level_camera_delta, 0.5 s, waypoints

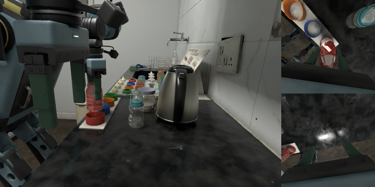R -116 97 257, 0 100 1, -7 1 -100, 89. L -151 165 552, 1 100 -1, 53 -1 -85, 54. Base. Camera 276, 1 27 96, 100 -3 0

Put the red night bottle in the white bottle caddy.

R499499500500500500500 L495525505501500499490 B500500500
